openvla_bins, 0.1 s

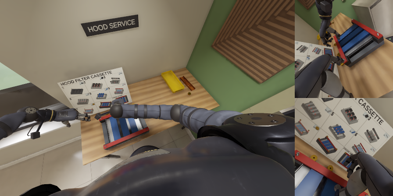R -206 83 702, -2 50 87, -37 -81 46, 41, tips 18 12 120, 17 88 123, 5 48 99, -10 41 66, -21 39 59. L -433 155 623, 0 53 85, -93 32 -20, 96, tips 15 12 123, 23 -106 124, 6 -106 125, -10 -40 66, -21 -39 60. Base. Head -18 58. Camera 747, 0 -53 -85

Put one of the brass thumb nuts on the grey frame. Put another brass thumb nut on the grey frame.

128 128 128 128 128 128 255 129 128 128 130 126 129 128 136 127 128 128 128 128 128 128 128 128 128 128 128 128 255 128 128 128 128 128 128 128 128 128 128 128 128 128 128 128 128 128 128 128 128
